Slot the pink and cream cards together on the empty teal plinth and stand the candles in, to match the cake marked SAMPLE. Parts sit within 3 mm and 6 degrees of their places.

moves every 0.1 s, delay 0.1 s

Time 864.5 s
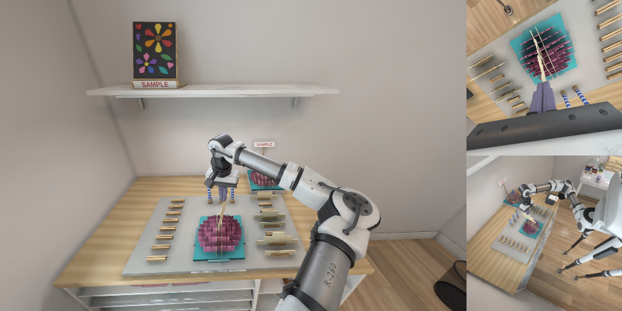C529 R491609362501600501401501515000e563566310

R480509487499490501500e493505507
R491508494e497503503
R497504498500499500500
R500501500500500500500
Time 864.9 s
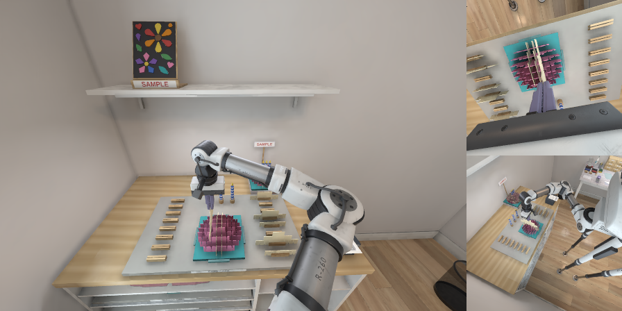C529 R481612355500600500400500498000e560568313

R500500500
hold
R500503500
R500509500
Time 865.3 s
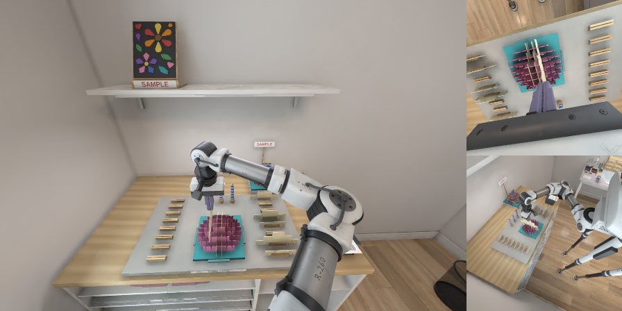C529 R481612355500600500400500498000e559568314

R500513500
R500513500
R500515500
R500522500
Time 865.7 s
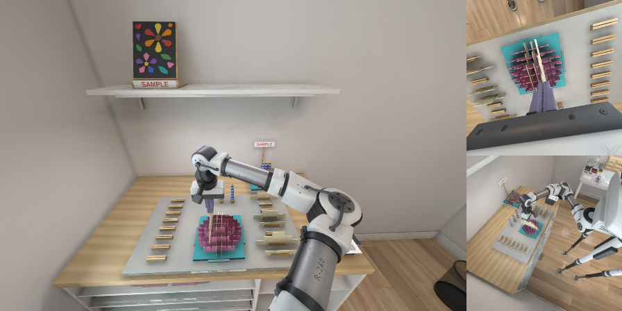C529 R481617355500600500400500498000e560571314

R500527500
R500528500
R500524500
R500518500
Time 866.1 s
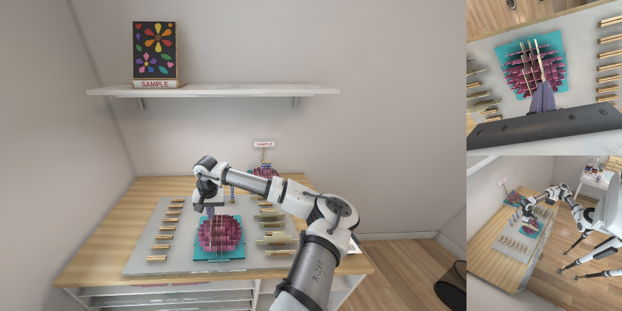C529 R481627355501600500400501498000e560576314

R500510500
R500504500
hold
hold
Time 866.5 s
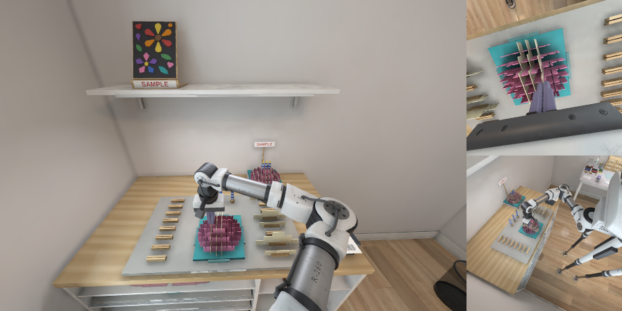C529 R481632355500600500400500498000e561578314

hold
R500500500500500500512
hold
hold
hold
